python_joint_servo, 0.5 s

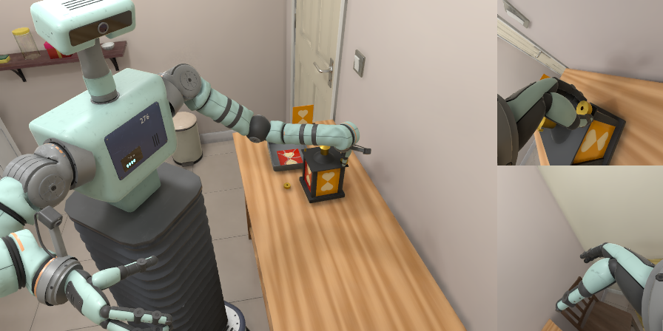R joints 3 77 25 127 -131 56 -86, 447 -342 581, 61 75 -27, 77 -63 0, 81, tips 13 -10 103, 18 89 104, 3 90 105. L joints 31 32 3 65 37 -129 137, 466 529 177, 0 0 -100, 25 -97 0, 22, tips 12 -22 104, 19 -57 105, 5 -57 105. Torso joints 427. Base. Camera 709 -502 1008, -41 65 -63, 87 49 -6
right.servo_j([0.044, 1.340, 0.440, 2.215, -2.293, 0.970, -1.503])
right.gripper.move(0.081)
right.move_thumb(0.013, -0.010, 0.103)
right.move_index(0.018, 0.089, 0.104)
right.move_middle(0.003, 0.090, 0.105)
left.servo_j([0.537, 0.565, 0.059, 1.143, 0.647, -2.244, 2.385])
left.gripper.move(0.022)
left.move_thumb(0.012, -0.022, 0.104)
left.move_index(0.019, -0.057, 0.105)
left.move_middle(0.005, -0.057, 0.105)
torso.move(0.427)
base.move(0.000, 0.000, 0.000)

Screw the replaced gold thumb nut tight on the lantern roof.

right.servo_j([0.051, 1.342, 0.431, 2.210, -2.294, 0.968, -1.501])
left.servo_j([0.244, 0.916, -0.154, 1.487, 0.836, -1.479, 1.412])
left.gripper.move(0.006)
left.move_thumb(0.014, -0.034, 0.102)
left.move_index(0.019, -0.052, 0.104)
left.move_middle(0.005, -0.052, 0.104)
